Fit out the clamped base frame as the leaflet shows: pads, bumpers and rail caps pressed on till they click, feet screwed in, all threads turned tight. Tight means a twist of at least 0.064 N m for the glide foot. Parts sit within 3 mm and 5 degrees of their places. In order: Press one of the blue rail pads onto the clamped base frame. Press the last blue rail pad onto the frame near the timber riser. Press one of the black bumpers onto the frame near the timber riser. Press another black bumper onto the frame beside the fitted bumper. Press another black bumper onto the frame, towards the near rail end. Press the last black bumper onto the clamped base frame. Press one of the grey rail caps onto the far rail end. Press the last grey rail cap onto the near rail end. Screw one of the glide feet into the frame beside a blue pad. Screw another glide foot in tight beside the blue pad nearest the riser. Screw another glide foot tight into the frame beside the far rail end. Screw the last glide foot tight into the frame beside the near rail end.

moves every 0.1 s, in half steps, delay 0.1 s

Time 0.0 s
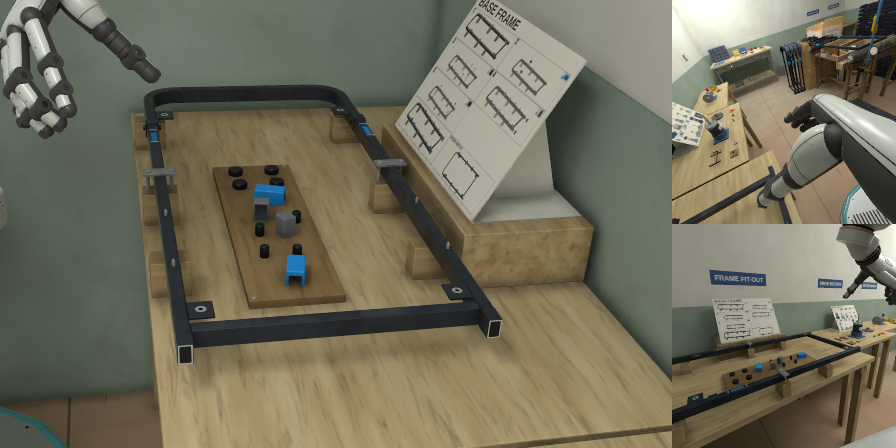C527 R434601525565568466454501411136t521485675i530648677m506649678r482650673l460647646e302553575

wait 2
Ri501500500m501500500r500485502l500497502
Ri503500500m502500500r501441491l502469509
Rm503500500r502417458l509424494
Ri502501500r503433425l510415454
Rr502471437l506449436
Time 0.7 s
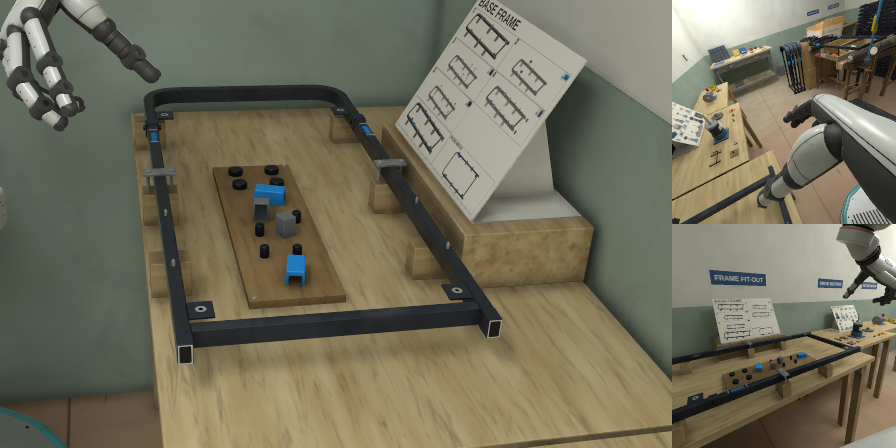C527 R434601525565568466454501411136t521485675i533648677m508649678r484571644l467584648e302553575

Ri501500500l501488453
Rl500502483
Ri500499500r501500497l501502492
Rt500506502i500494501m500494500l501501495
Rt500511501i500490500m500488500
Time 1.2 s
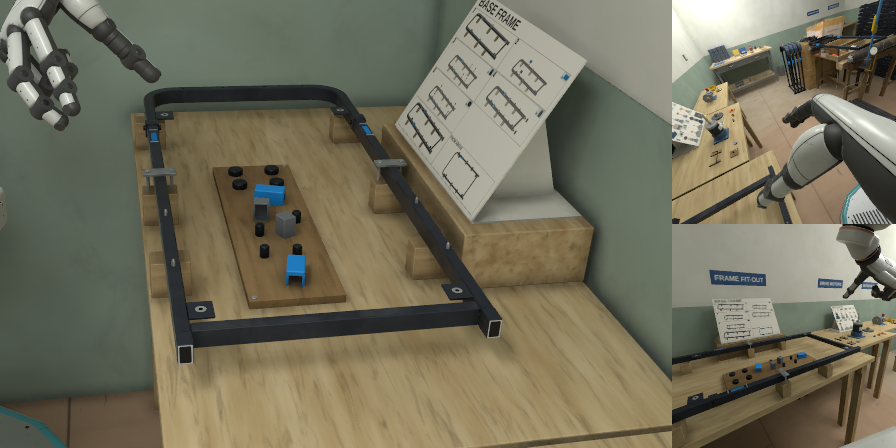C527 R434601525565568466454501411136t521484675i533644679m509649678r486557595l470555587e302553575

Rt500511501i501494499m500488500
Rt500511500m500488500
Rt500511500i500494499m500488500
Rt500511500i500490500m500488500
Rt500511500i500490500m500488500
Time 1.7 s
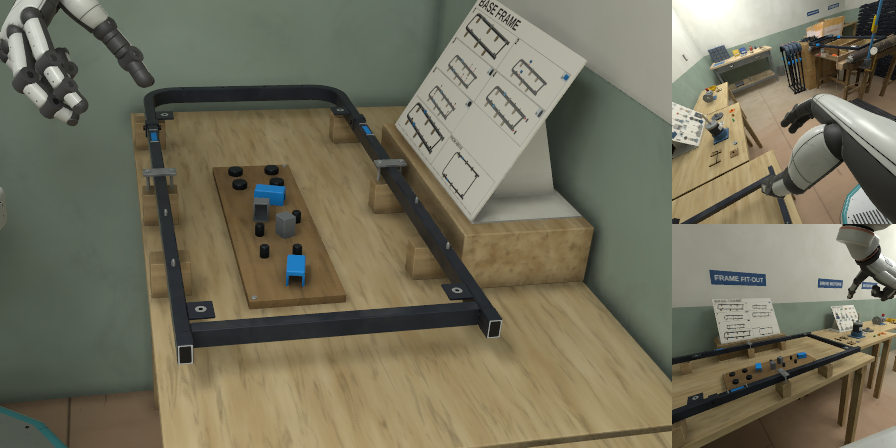C527 R434601525565568466454501411105t522503677i534631678m509628678r486557594l470556585e302553575

Rt500511500i500489500m500488500
Rt500510500i500490500m500488500
Rt500510500i500489500m500488500
Rt500509500i500489500m500488500
Rt500509500i500488500m500488500
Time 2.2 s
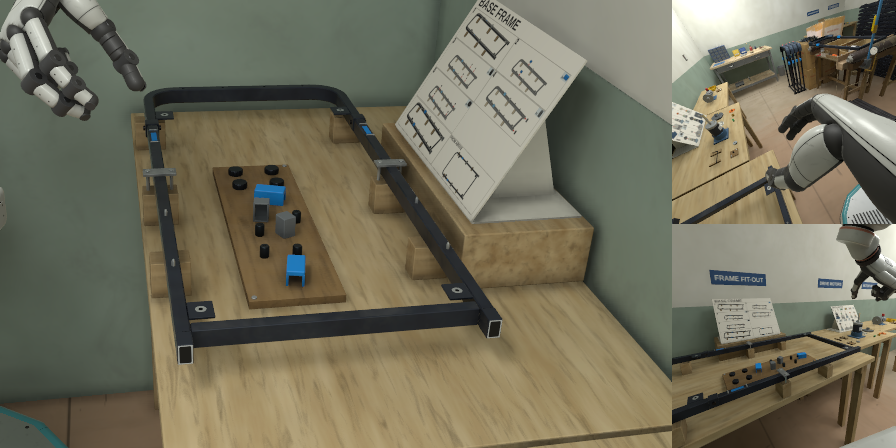C527 R434601525565568466454501411069t522520677i534613678m509609678r486557594l470556585e302553575

Rt500509500i500487500m500490500
Rt500510500i500493500m500495500
Rt500510500i500493500m500497500
Rt500505499i500495499m500496499r499501499l500500499
Rt501518495i499487497m500489496r500500496l500500497
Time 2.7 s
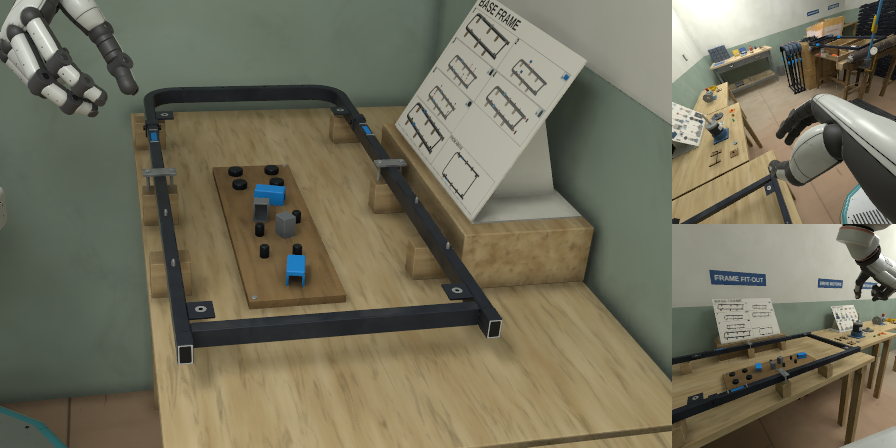C527 R434601525565568466454501411041t522535677i534598678m509597678r486557594l470556585e302553575

Rt500502500i500498500m500499500r499500500l501500500
Rt500509498i499496499m500497499r500500498l501500499
Rt499493502i500506501m500506502r500500502l500500502
hold
hold
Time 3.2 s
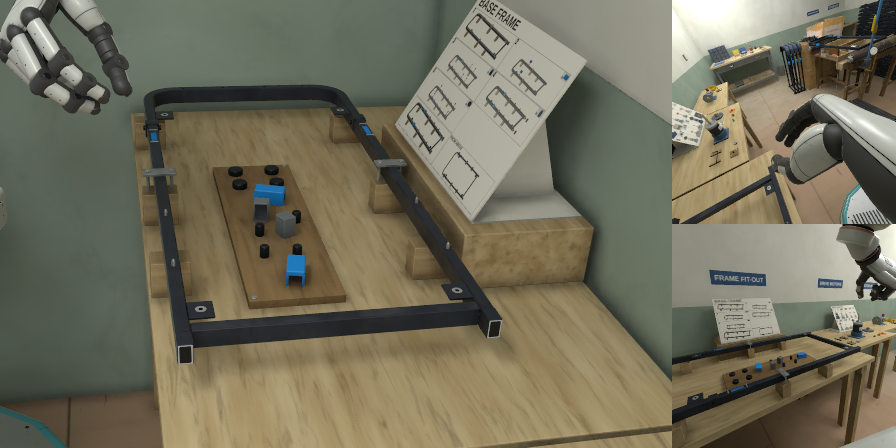C527 R434601525565568466454501411030t521541675i533593677m509593677r486557593l470556584e302553575

Rt500497501
B505502500
B517507500
B531513500
B541518500
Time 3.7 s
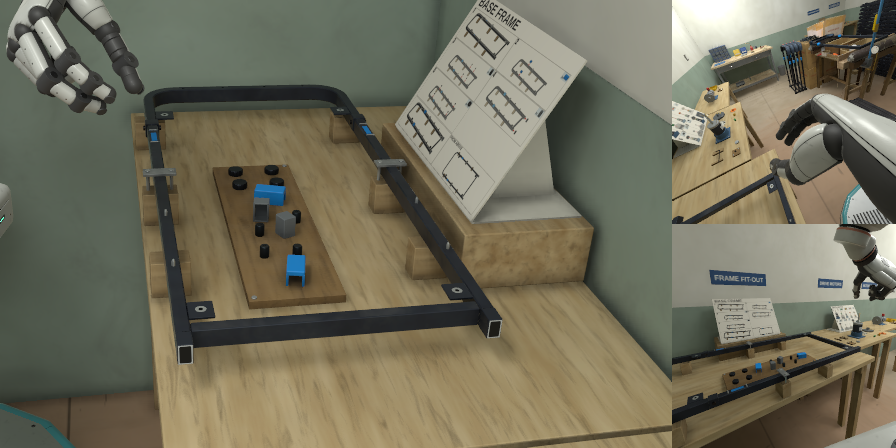C527 R439601527566568467454501411038t521537677i533596678m509596678r486557594l469556585e304553577

B544519500
B538516499
B526511499
hold
hold
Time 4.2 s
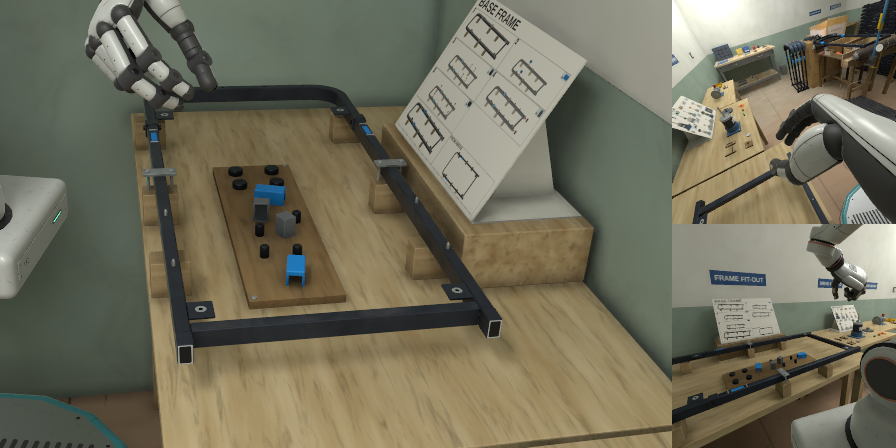C527 R459601534565568466453500411038t521536677i533596678m509596678r486557594l469556585e325553584

hold
hold
hold
hold
hold
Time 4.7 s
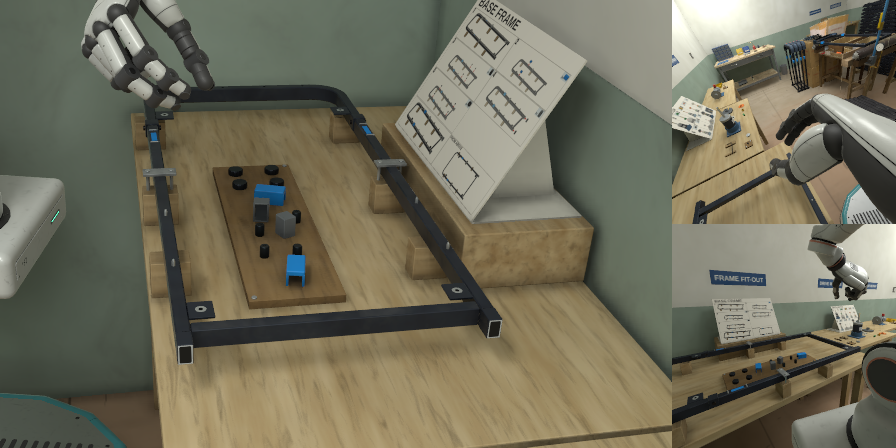C527 R458601534565568466454501411038t521536677i533596678m509596678r486557594l469556585e325553584

R502502502500498502500
R511514509500490506500
R521530521503478514500
R534548530501466522500
R543558537500458528500
R547566545498450534500
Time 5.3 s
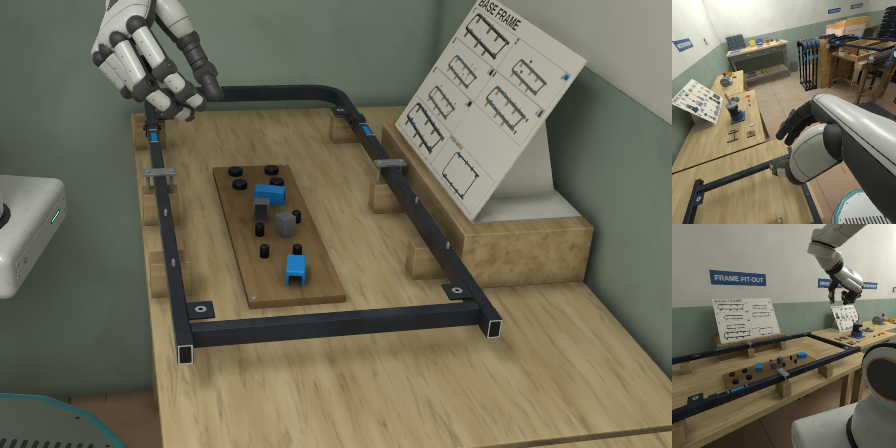C527 R461606538563573474464498407038t521536677i533596678m509596678r486557594l469556585e327552585

R549570547496446536500
R549572547492444537500
R549570545488444535500
R545566543484444533500
R543564541480444533500
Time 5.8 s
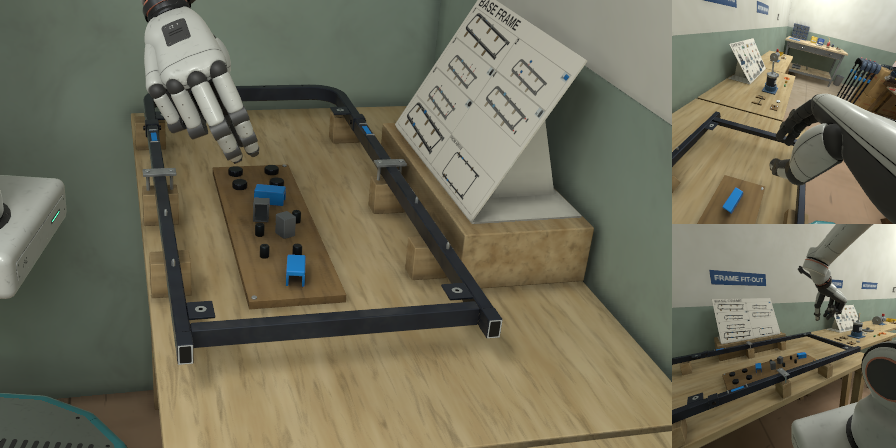C527 R475628552539592497518489402038t521536677i533596678m509596678r486557594l469556585e338549585

R539562540476444532500
R537562540474444530500
R532560536474444528500
R530556534474446526500
R528556534472446526500
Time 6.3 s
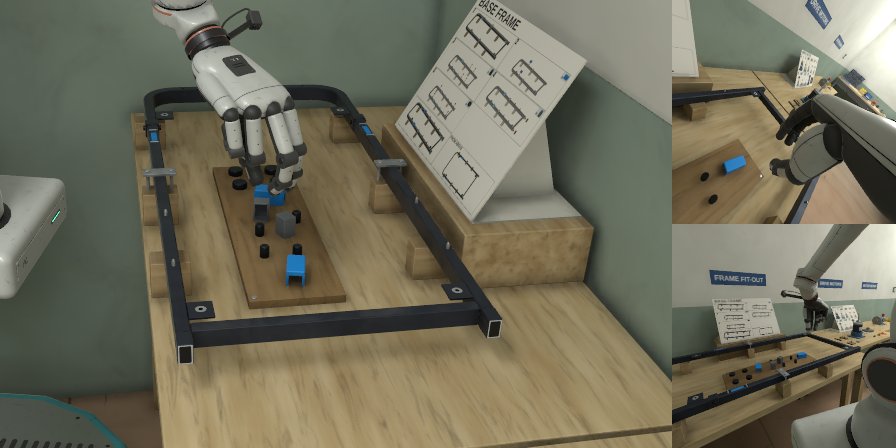C527 R484646563511599487569483429038t521536677i533596678m509596678r486557594l469556585e355547585

R526558534470444526500
R526558534469444524500
R524560535469446524500
R522562531473452522500
R518564527477456520500
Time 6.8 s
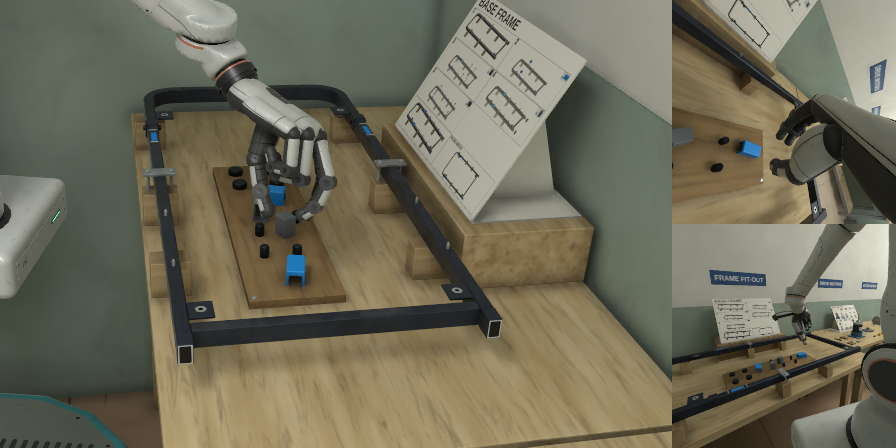C527 R490662571499592461597491477038t521536677i533596678m509596678r486557594l469556585e371548587

R511554517487470513500
R505540508494486504500
R500520500
R500506498
R500500498
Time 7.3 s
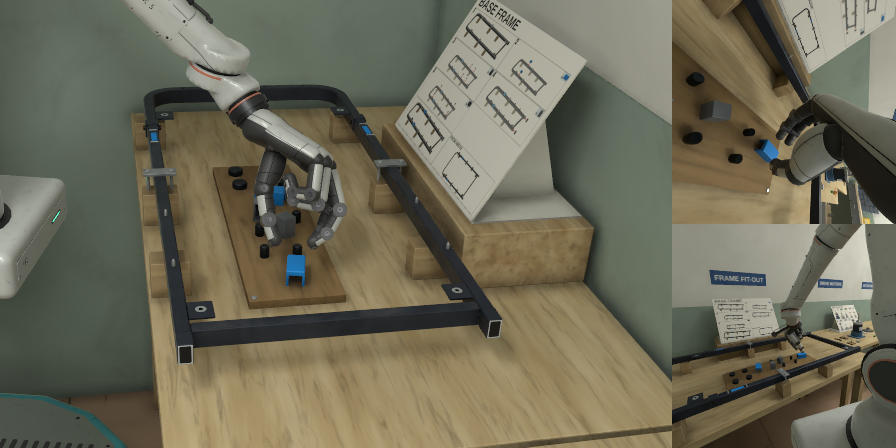C527 R493675574499587450600501499038t521536677i533596678m509596678r486557594l469556585e382550589

hold
hold
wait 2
R498500500
R498502498
R498510494498498500500
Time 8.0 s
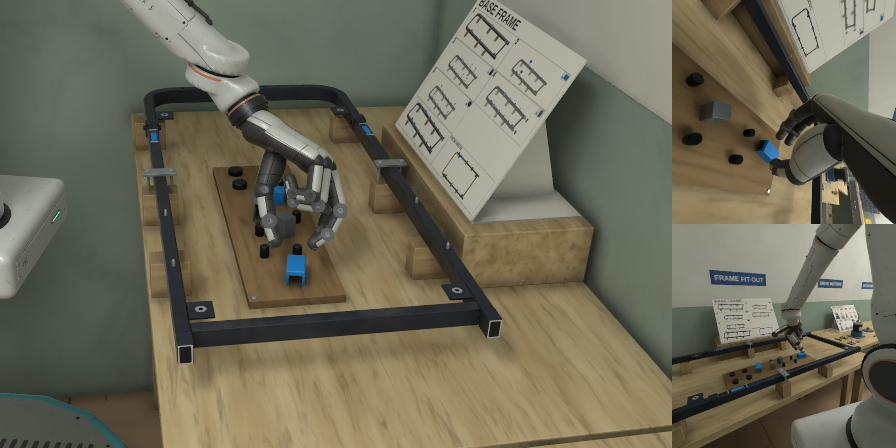C527 R494675574500587450600500499038t521536677i533596678m509596678r486557594l469556585e382550589

R499522488496496502500
R499530486
R499532488
R497528492
R498520494
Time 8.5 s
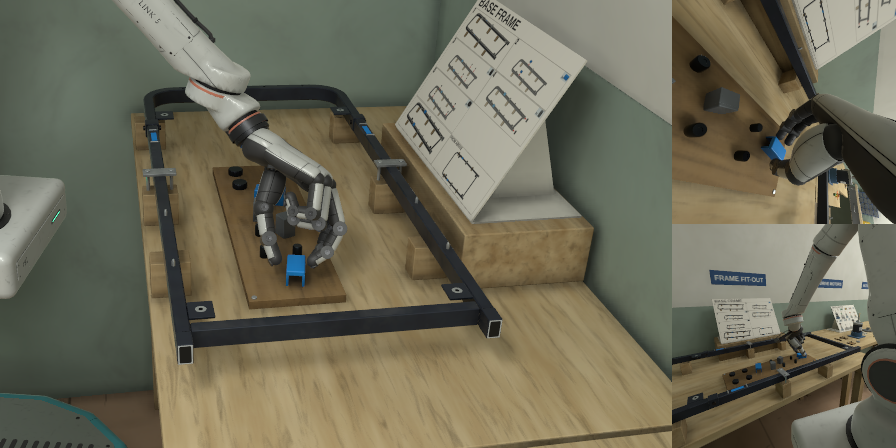C527 R494682571499586449600502501038t521536677i533596678m509596678r486557594l469556585e386552589

R498510496
hold
hold
Rt500506499i501497500m500496500
Rt500506500
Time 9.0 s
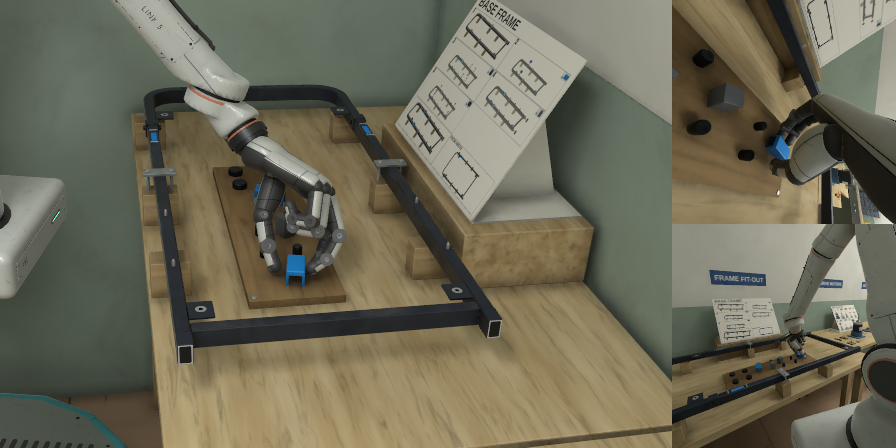C527 R494684571500586449600501501038t521537677i533596678m509596678r486557594l469556585e388552589

Rt500505500i500496500m500495500
Rt500504500i500496500m500495500
Rt500504500i500496500m500495500
Rt500499500i500496500m501500500
Rt500506499i500498500m500497499l501500499
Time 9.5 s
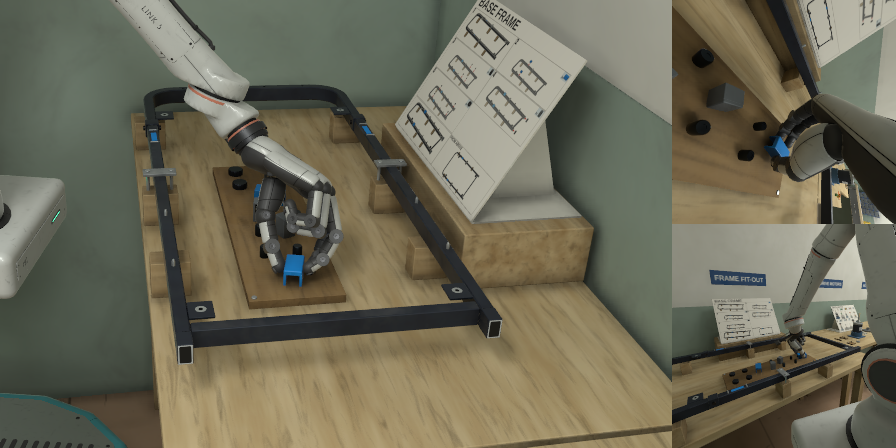C527 R494684571500586449600501501026t521543677i534591678m509589678r486557594l469556585e388552589

Rt502520494i499492498m500491496r500501497l501500497
Rt503533488i498486495m499484493r500500496l501500496
Rt504536486i497483494m499482492r500500496
Ri497482494m499481492r500500496l501501496
Rt503528490i498485495m499484493r500500496
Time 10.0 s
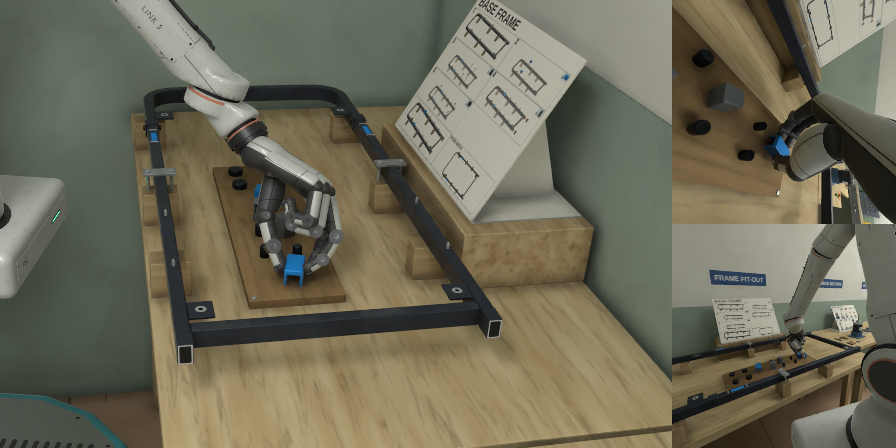C527 R494684571500586449600501501022t522546676i533590678m509589678r486557590l470556581e388552589

Rt502524492i499488496m499486495r500501496l501501497
Rr500501496l500501497
Rr500501496l500501497
R498488500t502527491i498487496m499486494r499501496l500501497
R498468500t502525492i498488497r499501497l500501497
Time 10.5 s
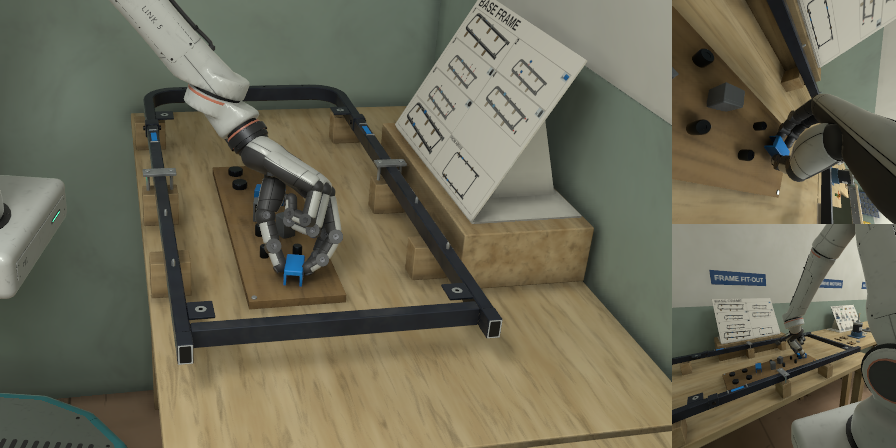C527 R494684571500586449600501501023t522545676i534590678m509589678r486558583l470558575e388552589

R493448509r499502498
R481436523500498500500r500502498l500501498
R465438542t502527491i498487496
R452450559500496500500t503530489i498485495m499484493r500502499
R443462572500494500500t503534487i498483494m499482492
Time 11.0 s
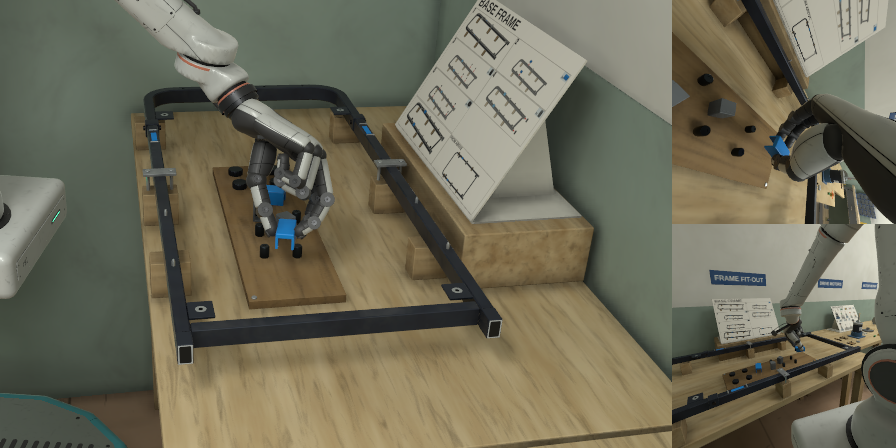C527 R488670578501586449600500503023t521545676i533590678m509589678r486560580l469559572e376549589

R439470576500496502500t504535486
R437472578500496504500i498483494
R437474580500496504500
R437474580502496502500
R437478578502496502500
